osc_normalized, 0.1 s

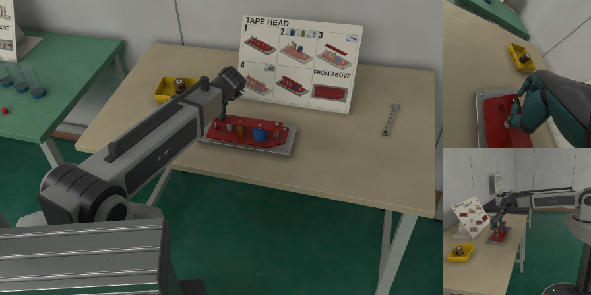R 604 -246 89, -1 -1 -100, 89 47 -2, 5, tips 18 30 104, 18 65 105, 6 36 86, -9 31 78, -18 32 70. Base. Camera -508 -346 1058, 70 6 -71, -1 -100 -10

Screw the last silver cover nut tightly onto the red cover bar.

[0.003, 0.002, 0.002, 0.008, -0.001, 0.330, 0.90, 0.000, 0.000, 0.000, 0.000, 0.000, 0.000, 0.000, 0.000, 0.000, 0.000, 0.000, 0.000, 0.000, 0.000, 0.000, 0.000, 0.000, 0.000]
